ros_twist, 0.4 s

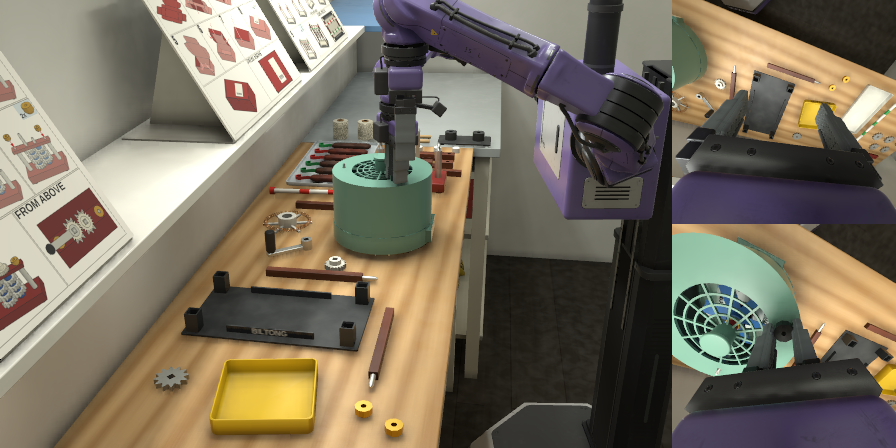R 452 71 181, 0 0 -100, -43 90 0, 25. L 444 385 352, 0 0 -100, 0 100 0, 94. Base. Camera 471 1472 704, 7 -91 -41, -100 -6 -3

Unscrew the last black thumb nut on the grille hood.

right_twist: {linear: {x: 0.001, y: 0.001, z: 0.000}, angular: {x: 0.00, y: 0.00, z: 0.01}}
right_gripper: {position: 0.039}
left_twist: {linear: {x: 0.000, y: 0.000, z: 0.000}, angular: {x: 0.00, y: 0.00, z: 0.00}}
left_gripper: {position: 0.094}
cmd_vel: {linear: {x: 0.000, y: 0.000}, angular: {z: 0.000}}
